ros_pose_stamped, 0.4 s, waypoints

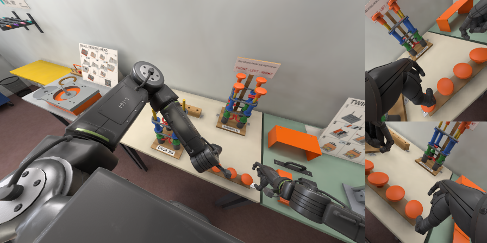R 378 -194 85, -4 24 -97, 98 17 0, 38, tips 13 5 95, 13 74 96, 6 37 62, -9 34 55, -18 33 50. L 378 -19 108, -1 -11 -99, -99 14 0, 21, tips 13 -16 91, 14 -63 91, 5 -37 62, -8 -33 55, -18 -32 50. Base. Camera 124 28 642, 58 25 -78, 40 -92 0
right_pose: {position: {x: 0.3783, y: -0.1942, z: 0.0849}, orientation: {x: -0.638, y: -0.760, z: -0.079, w: 0.092}}
right_gripper: {position: 0.0379}
right_thumb: {thumb_x: 0.0126, thumb_y: 0.0047, thumb_z: 0.0954}
right_index: {index_x: 0.0128, index_y: 0.0737, index_z: 0.0956}
right_middle: {middle_x: 0.0055, middle_y: 0.0365, middle_z: 0.0622}
right_ring: {ring_x: -0.0086, ring_y: 0.0344, ring_z: 0.0551}
right_little: {little_x: -0.0181, little_y: 0.0329, little_z: 0.0500}
left_pose: {position: {x: 0.3780, y: -0.0189, z: 0.1078}, orientation: {x: 0.654, y: -0.754, z: 0.037, w: 0.041}}
left_gripper: {position: 0.0208}
left_thumb: {thumb_x: 0.0132, thumb_y: -0.0164, thumb_z: 0.0906}
left_index: {index_x: 0.0135, index_y: -0.0627, index_z: 0.0913}
left_middle: {middle_x: 0.0055, middle_y: -0.0368, middle_z: 0.0623}
left_ring: {ring_x: -0.0084, ring_y: -0.0333, ring_z: 0.0555}
left_little: {little_x: -0.0182, little_y: -0.0323, little_z: 0.0501}
base: {forward: 0.0000, left: 0.0000, turn_left: 0.000}

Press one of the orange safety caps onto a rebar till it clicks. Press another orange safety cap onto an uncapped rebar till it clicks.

right_pose: {position: {x: 0.3752, y: -0.1900, z: 0.0766}, orientation: {x: -0.637, y: -0.763, z: -0.069, w: 0.080}}
right_gripper: {position: 0.0380}
right_thumb: {thumb_x: 0.0127, thumb_y: 0.0046, thumb_z: 0.0955}
right_index: {index_x: 0.0129, index_y: 0.0735, index_z: 0.0953}
right_middle: {middle_x: 0.0055, middle_y: 0.0366, middle_z: 0.0623}
right_ring: {ring_x: -0.0087, ring_y: 0.0343, ring_z: 0.0551}
right_little: {little_x: -0.0179, little_y: 0.0329, little_z: 0.0499}
left_pose: {position: {x: 0.3742, y: -0.0345, z: 0.0751}, orientation: {x: 0.649, y: -0.759, z: 0.042, w: 0.047}}
left_gripper: {position: 0.0207}
left_thumb: {thumb_x: 0.0133, thumb_y: -0.0163, thumb_z: 0.0906}
left_index: {index_x: 0.0134, index_y: -0.0627, index_z: 0.0914}
left_middle: {middle_x: 0.0055, middle_y: -0.0361, middle_z: 0.0621}
left_ring: {ring_x: -0.0084, ring_y: -0.0333, ring_z: 0.0547}
left_little: {little_x: -0.0179, little_y: -0.0323, little_z: 0.0498}
